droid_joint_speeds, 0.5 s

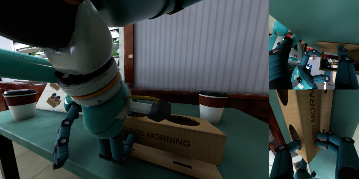R joints 139 25 -104 132 78 -95 -11, 371 -55 38, 51 -34 -79, -66 43 -61, 12, tips 0 -15 129, 12 14 130, -12 13 130. L joints 102 52 -78 94 -46 75 7, 386 14 26, -64 -44 -63, 65 -75 -12, 126, tips 0 74 146, 12 -74 147, -12 -74 147. Torso joints 327. Base. Camera 177 -22 168, 96 -23 -14, -23 -97 0

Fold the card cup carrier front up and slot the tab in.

[-0.09, 0.14, 0.03, -0.01, -0.02, 0.15, -0.10, 0.92, 0.000, 0.000, 0.002, 0.000, 0.000, 0.000, 0.000, 0.003, 0.002, 0.00, 0.00, 0.00, 0.00, 0.00, 0.00, 0.00, 0.08, 0.000, 0.003, -0.002, 0.000, 0.000, 0.000, 0.000, 0.000, 0.000, 0.000, 0.000, 0.000, 0.000]
